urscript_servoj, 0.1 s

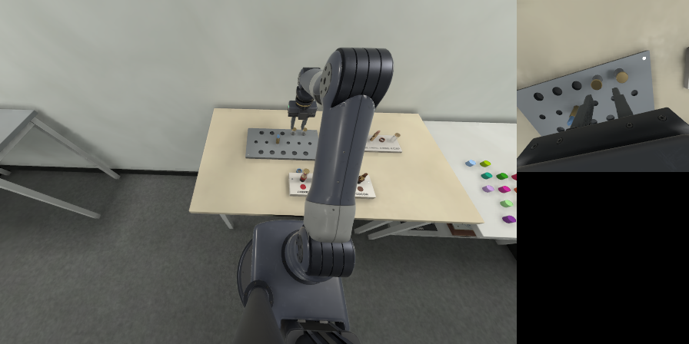R joints 0 47 68 0 65 0, 596 -3 82, -1 0 -100, 0 -100 0, 37. Torso joints 505. Base. Camera 9 156 664, 50 2 -87, 4 -100 0
servoj([0.0043, 0.8276, 1.1923, -0.0047, 1.1321, -0.0038])
rq_move(170)
set_torso([0.505])
set_base([0.000, 0.000, 0.0000])

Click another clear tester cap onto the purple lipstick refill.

servoj([-0.0093, 0.8772, 1.1362, -0.0018, 1.1323, 0.0086])
set_base([0.000, 0.000, -0.0001])
